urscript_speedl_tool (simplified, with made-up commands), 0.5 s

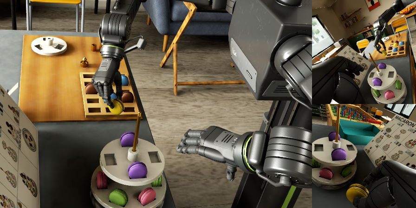R -17 646 918, 34 93 -17, -51 3 -86, 10, tips 13 24 105, 13 56 105, 6 37 55, -9 33 50, -18 33 45. L 174 506 574, -4 93 36, 78 25 -57, 81, tips 13 10 103, 18 -89 104, 3 -90 105, -11 -90 102, -24 -88 86. Base. Camera 804, 8 57 82, 99 -14 0

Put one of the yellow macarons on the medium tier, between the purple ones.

right: speedl(in_tool([0.165, 0.194, 0.030, -0.64, 0.51, 0.88]), a=5)
right: rq_move(255)
right: set_thumb([0.000, 0.000, 0.000])
right: set_index([0.000, 0.000, 0.000])
right: set_middle([0.000, 0.000, 0.000])
right: set_ring([-0.001, 0.001, -0.002])
right: set_little([0.000, 0.001, -0.002])
left: speedl(in_tool([0.000, 0.000, 0.000, 0.00, 0.00, 0.00]), a=5)
left: rq_move(0)
left: set_thumb([0.000, 0.000, 0.000])
left: set_index([0.000, 0.000, 0.000])
left: set_middle([0.000, 0.000, 0.000])
left: set_ring([0.000, 0.000, 0.000])
left: set_little([0.000, 0.000, 0.000])
set_base([0.000, 0.000, 0.000])
